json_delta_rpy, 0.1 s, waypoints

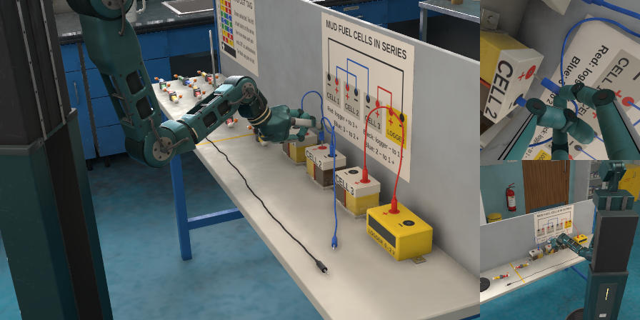R 451 361 132, 82 48 -30, 27 13 95, 13, tips 0 28 103, 7 4 149, -7 4 149. Base. Camera 603 -1206 743, -20 89 -40, 98 19 -7

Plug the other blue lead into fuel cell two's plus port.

{"arm": {"position": {"x": 0.0, "y": 0.0, "z": -3.4}, "grip": 0.08, "thumb": {"thumb_x": 0.0, "thumb_y": -0.1, "thumb_z": 0.1}, "index": {"index_x": -12.9, "index_y": -7.0, "index_z": -8.9}, "middle": {"middle_x": 12.4, "middle_y": -6.7, "middle_z": -9.0}}, "base": {"forward": 0.4, "left": 0.0, "turn_left": 0.0}}
